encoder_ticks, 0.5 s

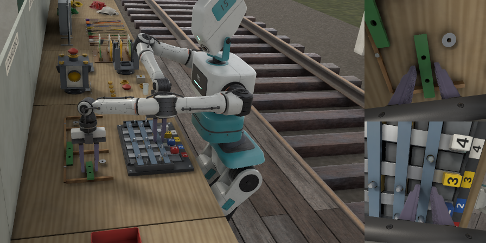R joints 109 6 -107 110 -77 71 11, 321 27 46, 0 -1 -100, -100 3 0, 24. L joints 93 7 -110 33 101 -85 -66, 640 183 22, 1 12 -99, -100 3 0, 41. Torso joints 282. Base. Camera 729 1620 953, -27 -85 -44, -96 27 7
3284,2118,834,3301,1173,2854,2169,24,3104,2123,799,2424,3202,1085,1294,41,282,0,0,2048

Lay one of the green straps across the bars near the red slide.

3286,2119,837,3301,1176,2856,2168,34,3106,2124,800,2426,3202,1083,1295,1,282,0,0,2048
